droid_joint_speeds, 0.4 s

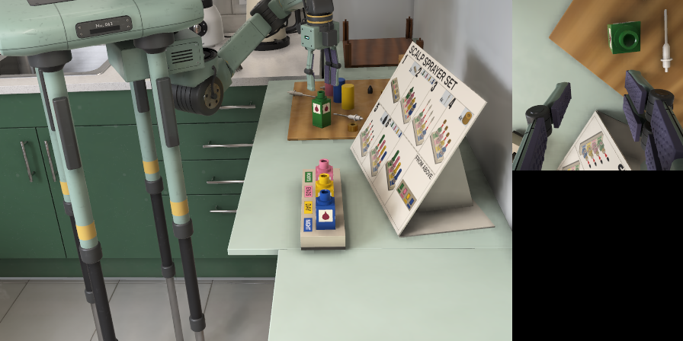R joints -32 110 55 117 -126 -108 -19, 504 -187 1054, 0 -1 -100, 98 18 0, 54. Torso joints 604. Base. Camera -245 -1577 1585, 33 83 -44, 91 -40 -7

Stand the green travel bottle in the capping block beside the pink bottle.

[-0.42, -0.04, 0.09, 0.12, 0.05, 0.12, 0.16, 0.55, 0.003, 0.000, 0.000, 0.000]
